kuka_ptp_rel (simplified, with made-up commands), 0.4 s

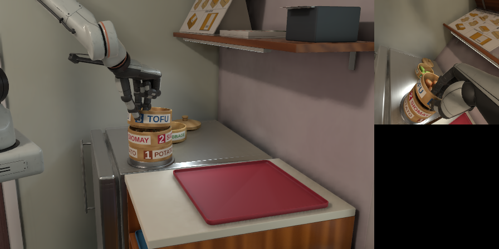R joints 53 -1 130 42 70 -137, 448 -197 180, 21 10 -97, 86 45 23, 4, tips 21 53 176, 34 78 178, 10 79 178, -14 61 79, -31 59 72. Torso joints 536. Base. Camera -117 -1175 440, 59 77 -26, 79 -61 0

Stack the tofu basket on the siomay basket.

PTP_REL {A1 1.36, A2 1.80, A3 1.01, A4 2.47, A5 1.11, A6 -4.64}
GRIP(0.0)
SET_middle({middle_x -0.3, middle_y -1.9, middle_z -0.8})
